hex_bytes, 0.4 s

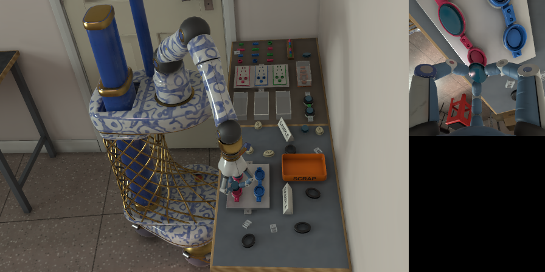R -29 1219 1091, 0 100 1, 41 1 -91, 30, tips 0 -23 132, 20 11 133, -19 11 133. Base. Camera 2035, -7 67 74, 99 11 0

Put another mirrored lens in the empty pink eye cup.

8297E5851800800800E5C800800800800800800800800800800800800
